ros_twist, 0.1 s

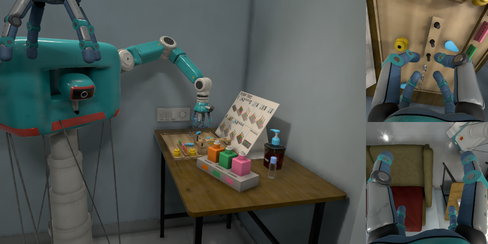R 513 -319 1216, 0 0 -100, 0 100 0, 126, tips 0 -73 123, 72 0 123, 0 72 123, -72 0 123. L 291 590 863, 0 0 -100, 26 -97 0, 36, tips 0 25 123, 25 0 123, 0 -25 123, -25 0 123. Base. Camera 895 -562 1222, -51 82 -26, 84 53 3

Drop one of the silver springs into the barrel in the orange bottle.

right_twist: {linear: {x: 0.000, y: 0.000, z: 0.000}, angular: {x: 0.00, y: 0.00, z: 0.00}}
right_gripper: {position: 0.126}
right_thumb: {thumb_x: 0.000, thumb_y: 0.000, thumb_z: 0.000}
right_index: {index_x: 0.000, index_y: 0.000, index_z: 0.000}
right_middle: {middle_x: 0.000, middle_y: 0.000, middle_z: 0.000}
right_ring: {ring_x: 0.000, ring_y: 0.000, ring_z: 0.000}
left_twist: {linear: {x: -0.144, y: 0.118, z: -0.064}, angular: {x: -0.03, y: -0.01, z: -0.22}}
left_gripper: {position: 0.037}
left_thumb: {thumb_x: 0.000, thumb_y: 0.000, thumb_z: 0.000}
left_index: {index_x: 0.000, index_y: 0.000, index_z: 0.000}
left_middle: {middle_x: 0.000, middle_y: 0.000, middle_z: 0.000}
left_ring: {ring_x: 0.000, ring_y: 0.000, ring_z: 0.000}
cmd_vel: {linear: {x: 0.000, y: 0.000}, angular: {z: 0.00}}
